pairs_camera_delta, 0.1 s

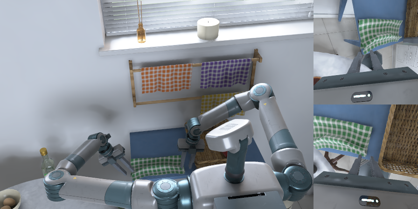R 152 317 1800, -12 81 57, 99 5 15, 33. L -147 343 1783, 53 66 53, 84 -48 -24, 33. Base. Camera 1364, -5 -81 -58

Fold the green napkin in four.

R: position x=+1 y=-29 z=-26 rotation rx=-0.1 ry=+0.0 rz=+0.0 grip=+3 | L: position x=-9 y=-32 z=-30 rotation rx=-0.5 ry=-3.3 rz=+4.7 grip=+3 | base forward=+0 left=+0 turn_left=+0.0
